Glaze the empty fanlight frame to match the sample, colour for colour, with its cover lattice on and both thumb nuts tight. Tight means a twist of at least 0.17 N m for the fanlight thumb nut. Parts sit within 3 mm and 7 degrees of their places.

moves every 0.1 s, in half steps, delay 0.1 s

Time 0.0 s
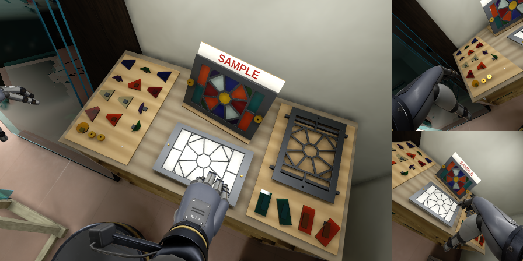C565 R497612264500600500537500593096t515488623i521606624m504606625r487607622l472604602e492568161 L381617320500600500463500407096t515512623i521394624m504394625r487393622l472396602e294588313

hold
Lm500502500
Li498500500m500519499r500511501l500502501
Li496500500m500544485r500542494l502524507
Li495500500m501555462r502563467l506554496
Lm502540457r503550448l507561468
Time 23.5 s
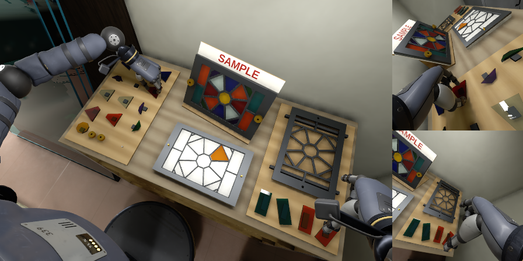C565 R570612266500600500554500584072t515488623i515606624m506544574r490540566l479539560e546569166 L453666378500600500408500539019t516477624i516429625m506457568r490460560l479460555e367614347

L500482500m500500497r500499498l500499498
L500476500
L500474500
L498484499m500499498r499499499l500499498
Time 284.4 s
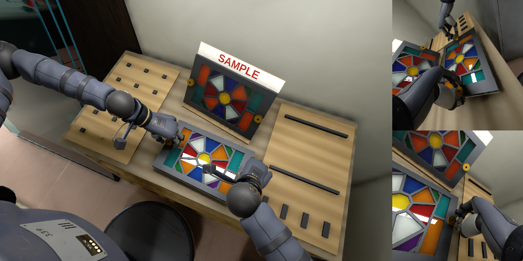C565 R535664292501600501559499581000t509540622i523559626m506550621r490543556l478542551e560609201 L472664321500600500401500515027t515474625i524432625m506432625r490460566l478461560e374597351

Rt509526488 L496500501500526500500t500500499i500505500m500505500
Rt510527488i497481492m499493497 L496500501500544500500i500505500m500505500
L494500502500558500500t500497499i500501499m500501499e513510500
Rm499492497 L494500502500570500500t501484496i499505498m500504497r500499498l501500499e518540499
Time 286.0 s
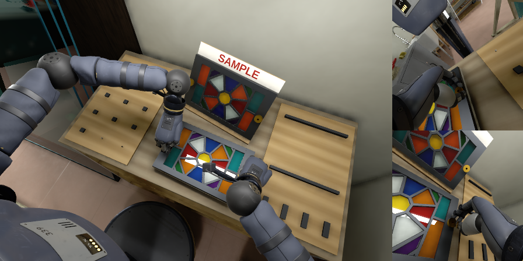C565 R535663293501600501558499581000t507544622i525555626m505553624r490543556l478542551e560609202 L472664322499600499534501594010t523465623i523441624m505439625r490460558l479460552e407605348

Rt511521490i495485494m500490495l500500501 Lt493486495i499506498m500508497
Rt509502499i498500499m501504500r500499504l501498502 Lt499499500i500501500m499501500l500501500
Rt506479502i500518500m501520501l500499504 Lt500501500i500499500m499499500r500501501
Rt505469503i501524499m500524501r500498508l500498505 Lt500502500i500497500m500498500
Rt510463504i500522499m500520501 Lt499503500i500497500m500496500
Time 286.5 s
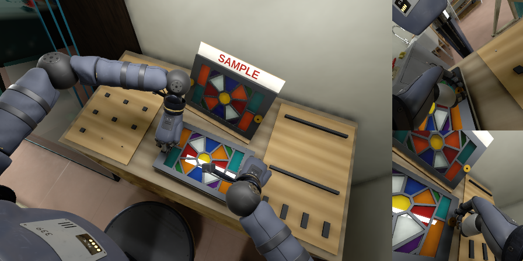C565 R534663293501600501558499581009t505541621i524565626m506565625r490542560l478540554e560609202 L472664322499600500534500594014t524467624i524439625m504437625r490460557l478460552e407604348

Rt512469501m500512500r500499505l500500502 L498500501t497508500i500492500m501493500r500500502l501500502
Rt505491500l501500502 Lt494517501i500484501m501483500r500500503l501501502
Rt500502500 Lt494518500i500483500m501484500r500501503l501501504
Rl501500502 Lt495513500i500488500m501490500r500499505
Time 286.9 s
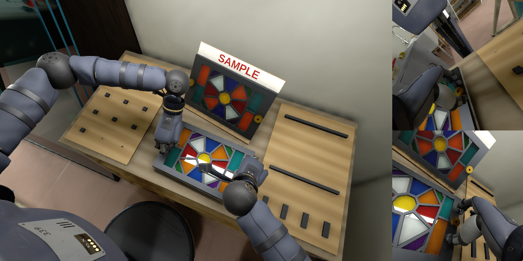C565 R532663293500600501557500582060t516506624i524582625m506582625r490540566l478540557e560609202 L472664322500600500534500594038t520479624i524427625m505424625r490460560l479461554e407604348

Lt497506500l500501503
Rl500500501 Lr500499503l500500502
Rt500501500 Lr500500502l500500502
Lt499500500r500500502
Ll501500501
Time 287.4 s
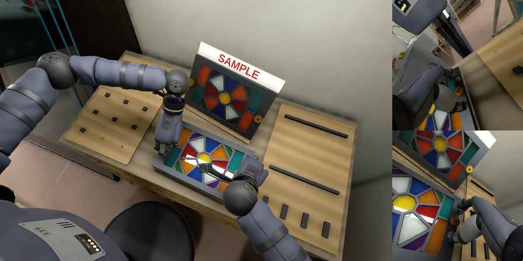C565 R532663293500600500557500582056t515511624i524582625m506582625r490540566l478540559e560609202 L472664322500600500534500594055t516488624i524419625m506419625r490460565l479462558e407604348

Ll500499501
hold
R500498500 L500498500
R500494500 L500494500
R500484500 L500484500
R500466500 L500466500
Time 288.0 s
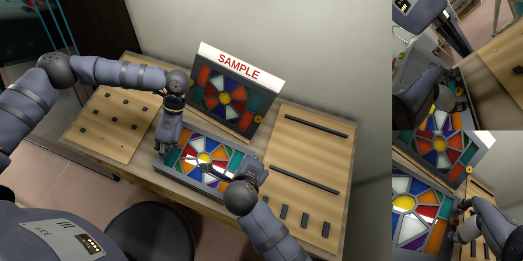C565 R532663293500600500557500582055t515512624i524582625m506582625r490540566l478539559e560609202 L472663322500600500534500594055t515488624i524419625m506419625r490460566l478461559e407604348

R500444500 L498440499
R502418499 L496414499500496500500e490456507
R514408492500494500500 L482406497500482500500e464452513
R539416482500486500500 L457418494500460500500e422460519
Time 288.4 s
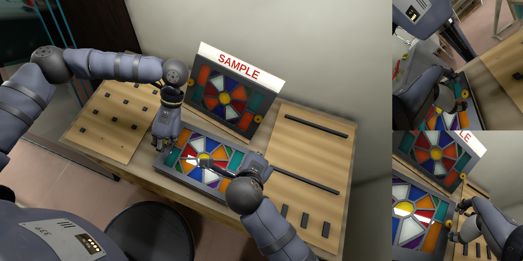C565 R533651293500600501557500582055t515512624i524582625m506582625r490540566l478539559e561605202 L471651322500600500533500594055t515488624i524419625m506419625r490460566l478461559e406598349

R557440475498480501500 L435446490500442500500e387474518
R564470471500478500500 L428474490498434501500e372488510
R561492472500480500500 L433494490498436501500e377498500
R548502480500484500500 L443500491498444501500e391500492
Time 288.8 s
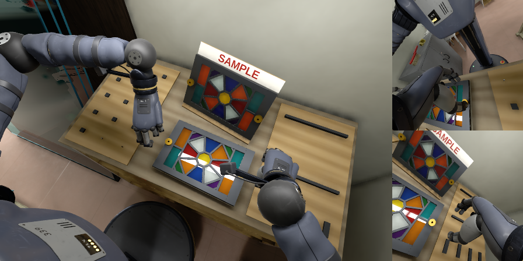C565 R543638288500600500546500589055t515512624i524582625m506582625r490540566l478539559e560597190 L460638320500600501495499600055t515488624i524419625m506419625r490460566l478461559e385592352

R532502487500490500500 L456502492500456500500e413496488
R515502494 L467502495500468500500
L480500497498480501500
L492500500
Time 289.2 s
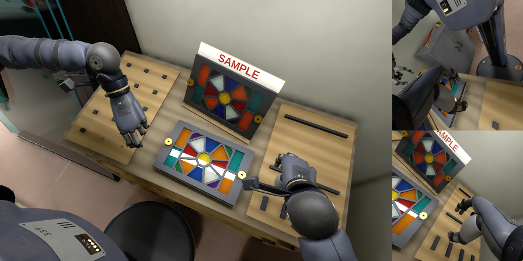C565 R551638285500600500538500592055t515512624i524582625m506582625r490540566l478539559e558596183 L449639318500600501462499592055t515488624i524419625m506419625r490460566l478461559e366591350

hold
hold
hold
hold
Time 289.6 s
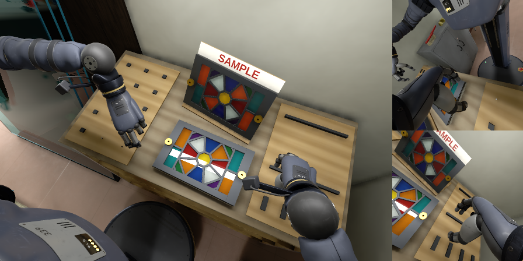C565 R551639285500600500539500592055t515512624i524582625m506582625r490540566l478539559e558596183 L448639318500600500458500591055t515488624i524419625m506419625r490460566l478461559e364592349

hold
L501500498
L503500497
hold
hold
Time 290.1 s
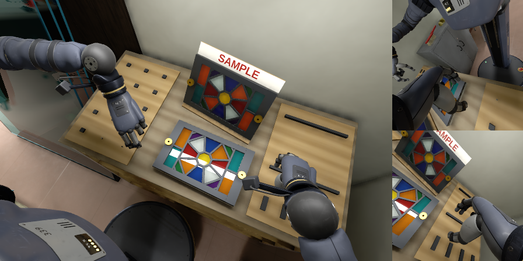C565 R551639285500600500539500592055t515512624i524582625m506582625r490540566l478539559e558596183 L449639318500600500458500591055t515488624i524419625m506419625r490460566l478461559e364592349

hold
hold
hold
hold
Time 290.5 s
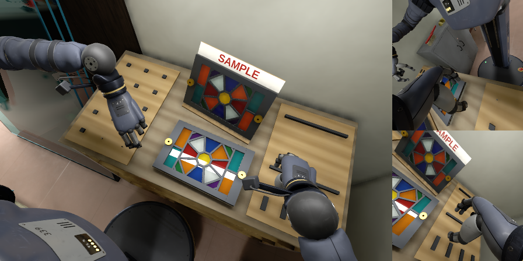C565 R551639285500600500539500592055t515512624i524582625m506582625r490540566l478539559e558596183 L449639318500600500458500591055t515488624i524419625m506419625r490460566l478461559e364592349

hold
hold
hold
hold
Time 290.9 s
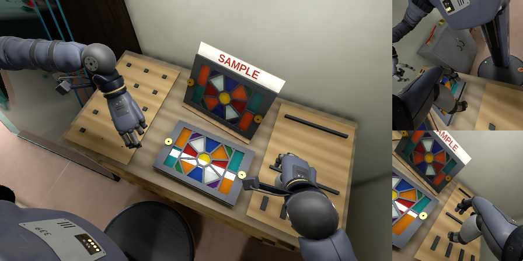C565 R551639285500600500539500592055t515512624i524582625m506582625r490540566l478539559e558596183 L449639318500600500458500591055t515488624i524419625m506419625r490460566l478461559e364592349

done
